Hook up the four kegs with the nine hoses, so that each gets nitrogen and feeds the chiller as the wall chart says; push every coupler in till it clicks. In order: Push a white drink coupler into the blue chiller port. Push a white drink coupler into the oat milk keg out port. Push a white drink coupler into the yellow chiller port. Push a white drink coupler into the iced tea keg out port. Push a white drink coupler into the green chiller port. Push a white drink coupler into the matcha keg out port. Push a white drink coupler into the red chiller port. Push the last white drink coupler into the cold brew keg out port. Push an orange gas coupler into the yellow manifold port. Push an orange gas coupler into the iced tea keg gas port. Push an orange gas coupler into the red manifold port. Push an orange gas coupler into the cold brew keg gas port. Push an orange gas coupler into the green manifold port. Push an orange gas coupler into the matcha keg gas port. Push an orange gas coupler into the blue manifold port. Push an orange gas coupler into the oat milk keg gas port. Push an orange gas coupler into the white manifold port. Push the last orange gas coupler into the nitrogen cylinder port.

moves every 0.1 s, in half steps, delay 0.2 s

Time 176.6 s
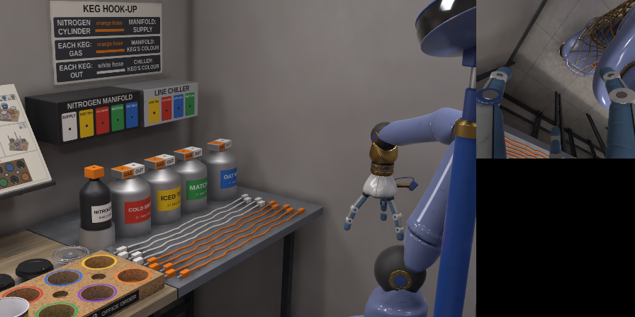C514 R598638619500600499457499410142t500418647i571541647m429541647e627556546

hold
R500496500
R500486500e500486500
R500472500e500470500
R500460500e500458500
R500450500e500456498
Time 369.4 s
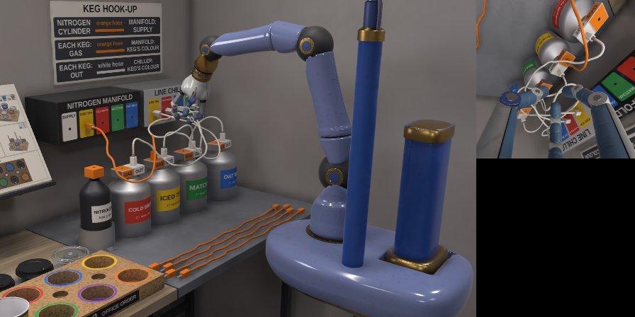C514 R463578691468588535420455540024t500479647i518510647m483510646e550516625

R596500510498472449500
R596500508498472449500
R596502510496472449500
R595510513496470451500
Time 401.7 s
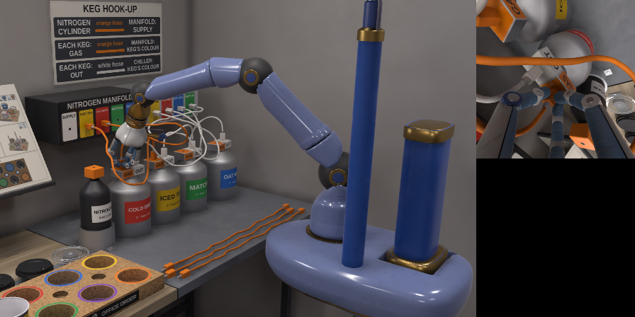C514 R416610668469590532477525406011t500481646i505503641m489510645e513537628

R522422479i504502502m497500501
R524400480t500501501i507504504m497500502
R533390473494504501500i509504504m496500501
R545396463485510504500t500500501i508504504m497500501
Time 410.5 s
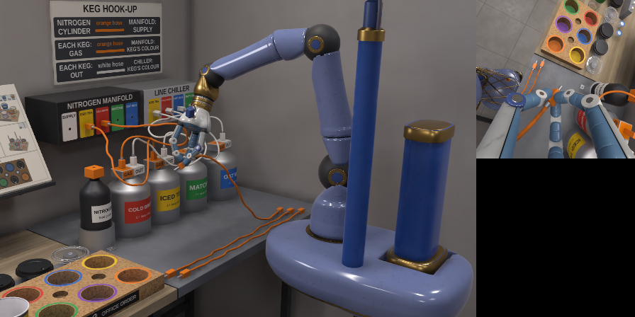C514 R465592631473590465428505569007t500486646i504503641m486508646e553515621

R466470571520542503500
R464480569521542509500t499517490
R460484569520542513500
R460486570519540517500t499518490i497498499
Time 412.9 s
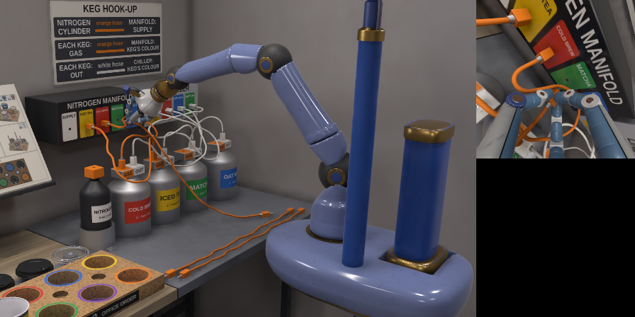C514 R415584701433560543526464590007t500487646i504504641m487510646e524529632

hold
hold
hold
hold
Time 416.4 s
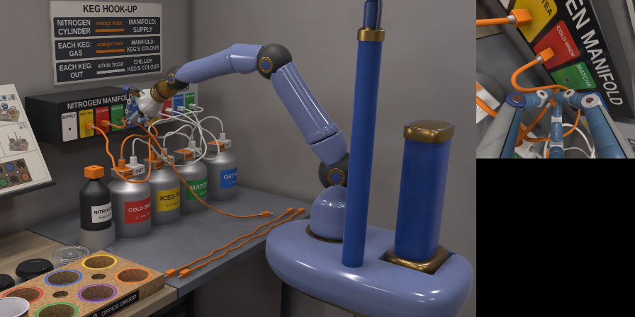C514 R414584701433560543526464590007t500487646i504504641m487510646e524529632

hold
hold
hold
hold
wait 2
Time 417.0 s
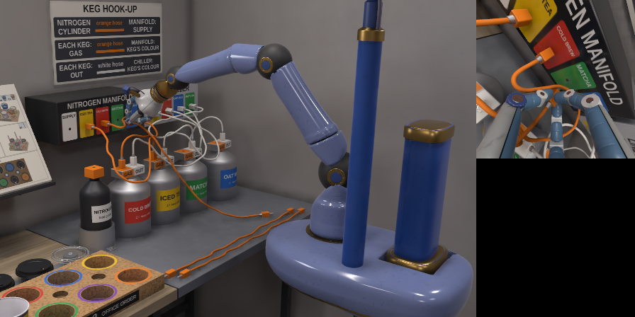C514 R414584701433560543526464590007t500487646i504504641m487510646e524529632

hold
hold
hold
hold
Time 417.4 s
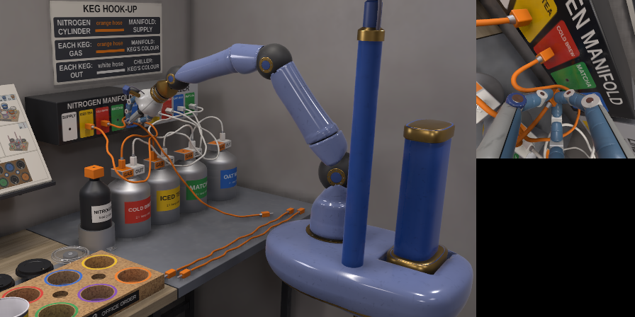C514 R414584701433560543526464590007t500487646i504503641m487510646e524529632

hold
hold
hold
hold
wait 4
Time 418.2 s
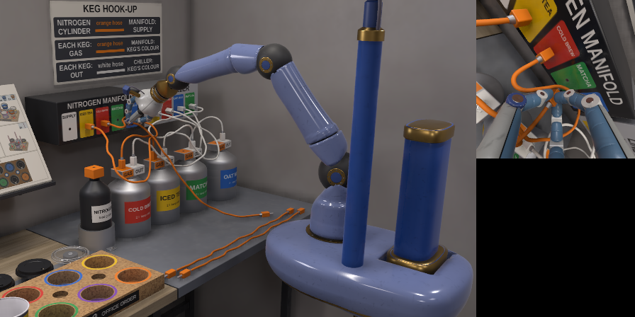C514 R414584701433560543526464590007t500487646i504503641m487510646e524529632

hold
hold
hold
hold
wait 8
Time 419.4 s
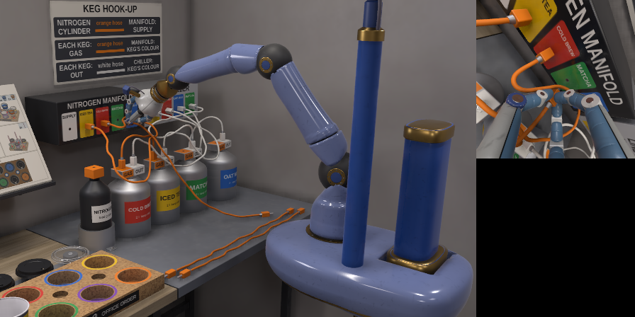C514 R414584701433560543526464590007t500487646i504503641m487510646e524529632

hold
hold
hold
hold
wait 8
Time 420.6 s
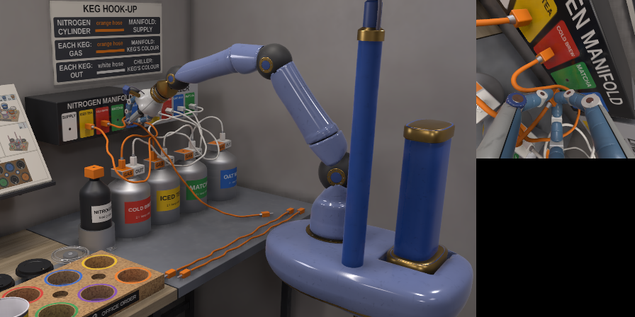C514 R414584701433560543526464590007t500487646i504503641m487510646e524529632

hold
hold
hold
hold
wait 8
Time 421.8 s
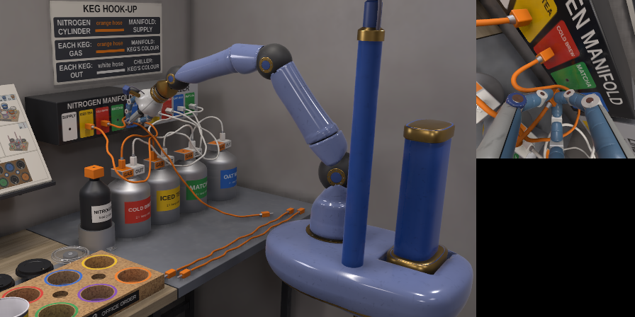C514 R414584701433560543526464590007t500487646i504503641m487510646e524529632

hold
hold
hold
hold
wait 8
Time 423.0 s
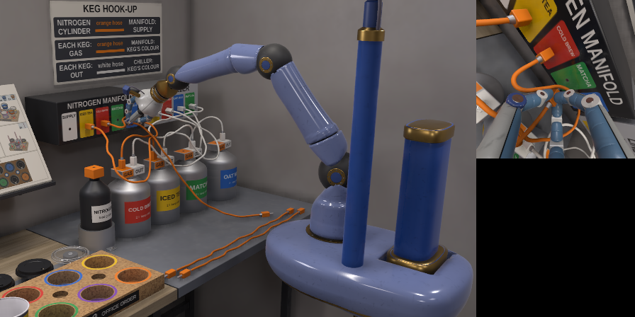C514 R414584701433560543526464590007t500487646i504503641m487510646e524529632

hold
hold
hold
hold
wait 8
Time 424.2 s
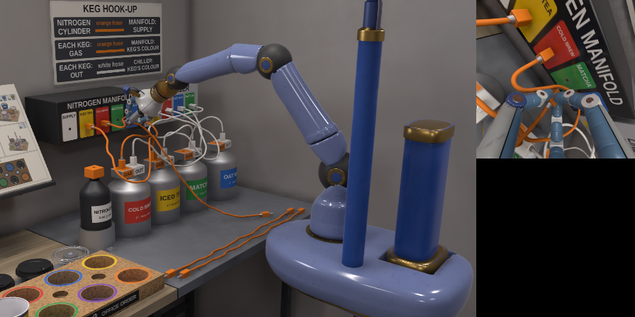C514 R414584701433560543526464590007t500487646i504503641m487510646e524529632

hold
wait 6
R512496490
R526492480
R539486470498498498500
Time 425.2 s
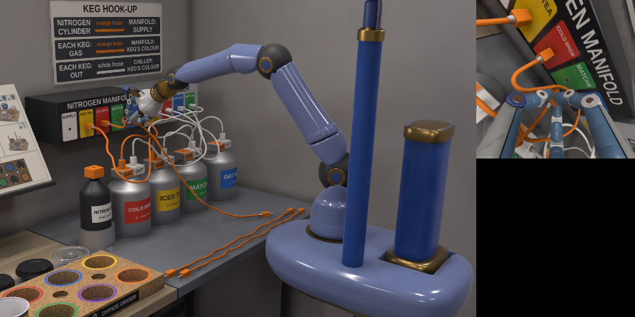C514 R415584701433560543526464590007t500487646i504503641m487510646e525528632

R545482463497496493500
R547478461496496489500
R549474461496496487500
R547472463496494487500
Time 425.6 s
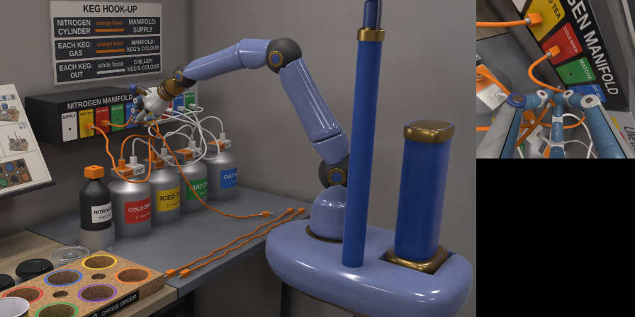C514 R423581694434562541523464591005t500487646i503502640m488511645e533523627

R547470463494492487500
R544468465494492487500
R544468465494494487500
R543468462494494489500
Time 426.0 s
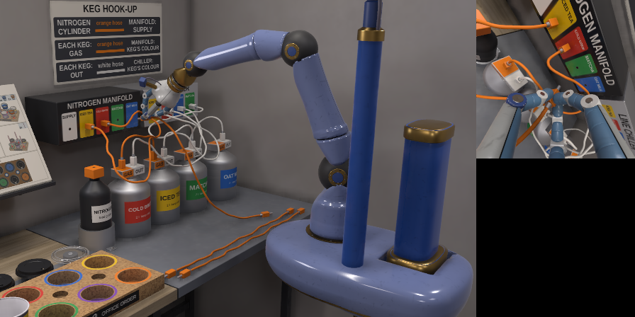C514 R433575686437569536516466593005t500487646i503502640m488511645e543518624

R542470464494494489500
R533476473
R521484483499496494500
R510492491499498496500t500513493i495496497m516487490
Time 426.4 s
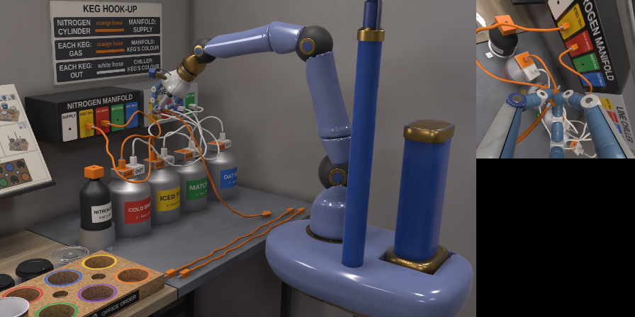C514 R442569679441574531510468594005t500487646i503502640m488511645e551516622

Rt500511495i498498499m513489492
hold
hold
hold
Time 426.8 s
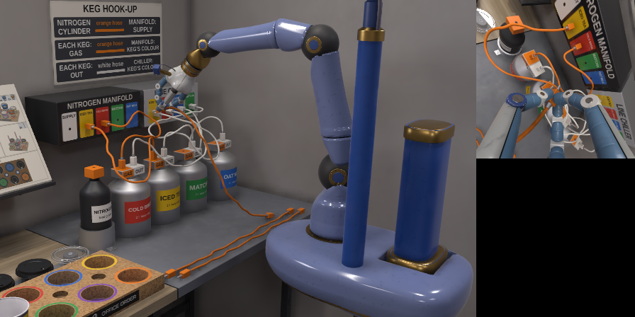C514 R444568677442575530508468594006t500487646i503502640m488511646e552516621

hold
hold
hold
hold
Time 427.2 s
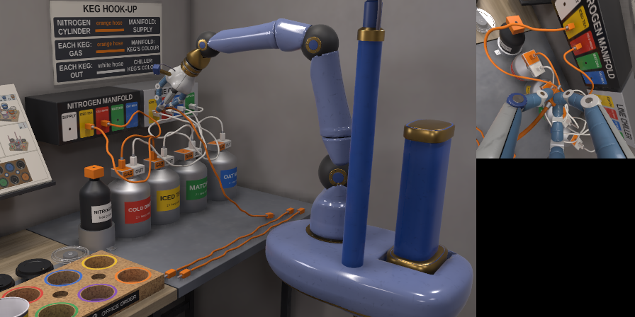C514 R443568677442576530508469595006t500487646i503502640m488511646e552516621

hold
hold
hold
hold
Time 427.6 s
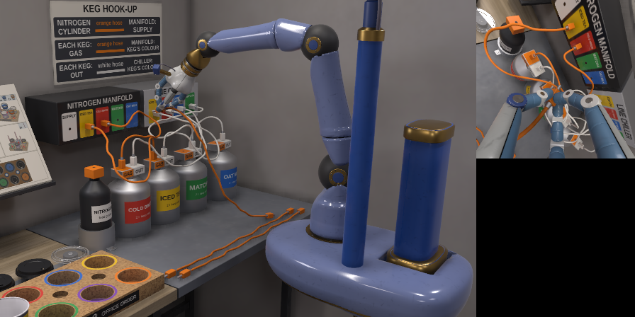C514 R443568677442576530508469595006t500487646i503502640m488511646e552516621

hold
hold
hold
hold
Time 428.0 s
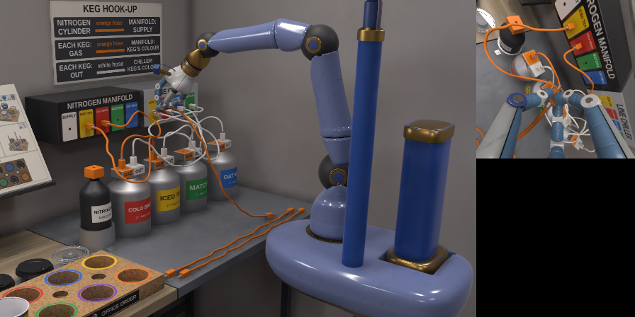C514 R443568677442576530508469595006t500487646i503502640m488511646e552516621

Rt500512494m512488492
hold
hold
hold
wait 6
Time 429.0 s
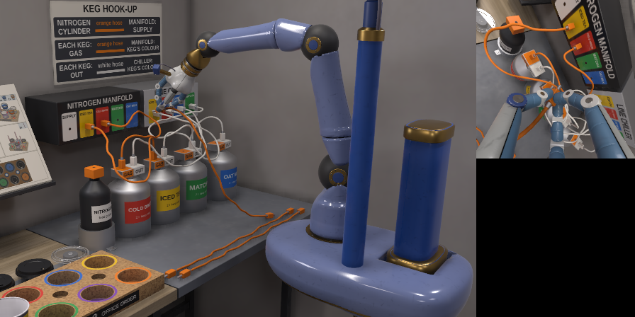C514 R443568677442576530508469595006t500487646i503502640m488511646e552516621

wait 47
Rt500513493i498499499m511488493
hold
hold
hold
hold
hold
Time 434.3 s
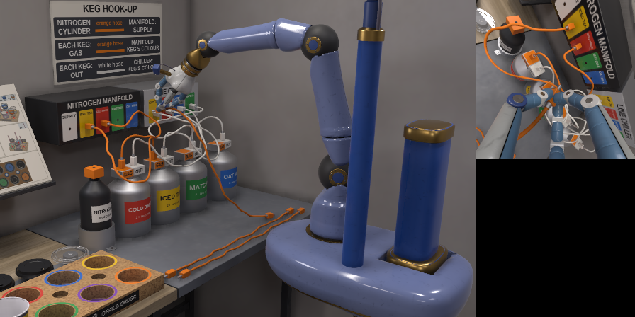C514 R443568677442576530508469595006t500487646i503503640m488511646e552516621

hold
hold
hold
hold
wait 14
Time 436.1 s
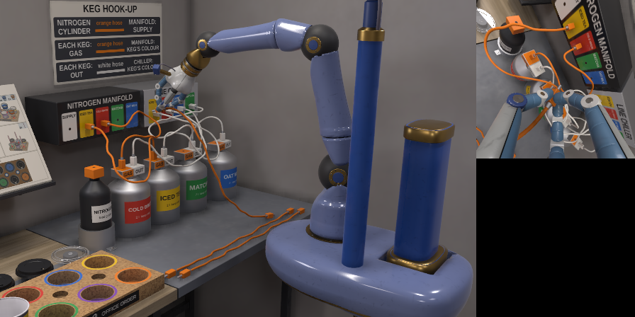C514 R443568677442576530508469595006t500487646i503503640m488511646e552516621

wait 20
Ri497500500m512487492
hold
hold
R484500512501502504500
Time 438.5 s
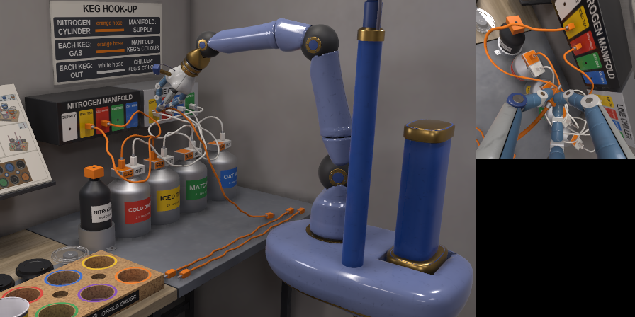C514 R443568677442576530508469595006t500487646i503503640m488511646e552516621

R468502525504506511500t501512494i496498498
R451502539505510517500
R444502546509512522500t501513493i495497496m513487491
R439502551510514526500t501514492i493496495m515486490
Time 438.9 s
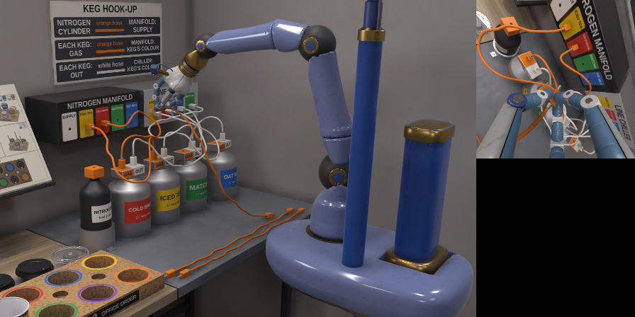C514 R439568681439572533513467594006t500487646i503503642m488511646e547517623

R437504551510514528500t501516491i492495494m517485488
R437504552506510523500t501517490i491495493m518485487
R439504553505508517500
R443516551
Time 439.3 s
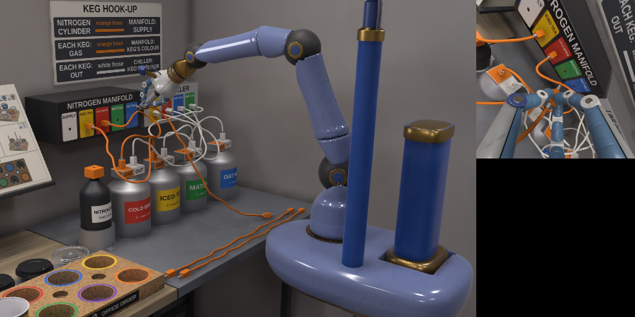C514 R426568691432559543527465590006t500488646i503503641m488511646e537521625

R450532543503502505500
R467554527
R486568512
R500560502500500502500
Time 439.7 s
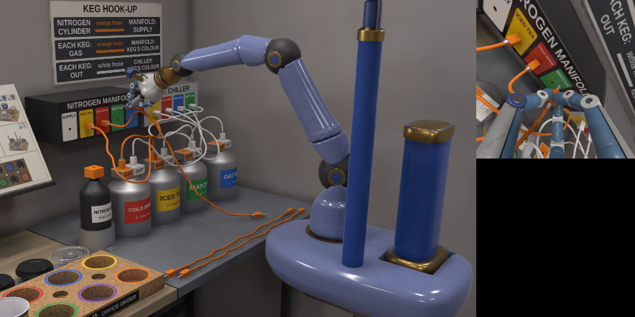C514 R414573701430555546531465588006t500488646i503503641m488511646e526527631

R502538500t500511495i497497498m513488492
R502518500
hold
hold
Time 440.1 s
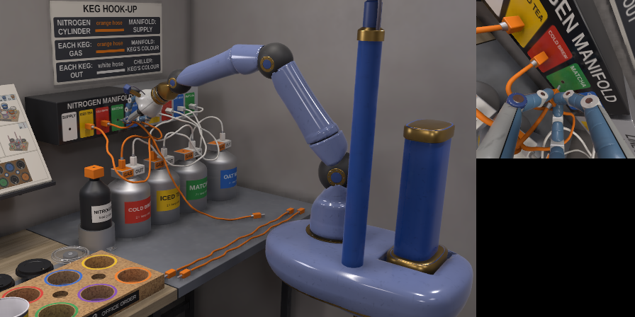C514 R414584701430554546531465588006t500488646i503503641m489511646e525528632

hold
R500500500
hold
R495498503502502502500
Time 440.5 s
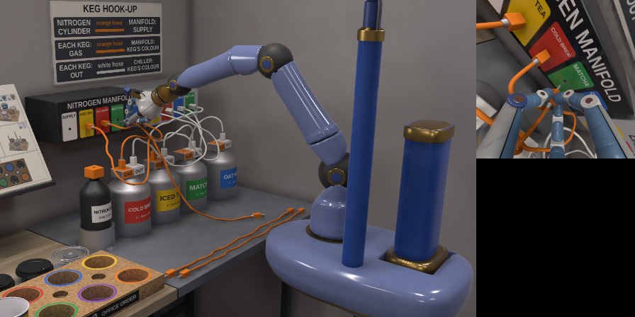C514 R414584701430554546531465588006t500487646i503503641m489511646e525528632

R490498509503502505500
R489498508503502505500
R490498509
R493498505502502502500
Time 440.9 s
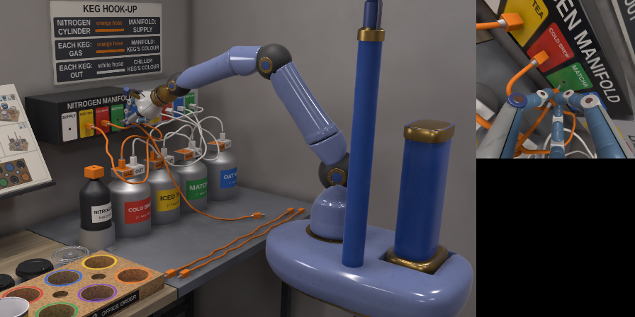C514 R413584702429552547532465588006t500487646i503503641m489511646e524529631

R495500505
hold
hold
hold
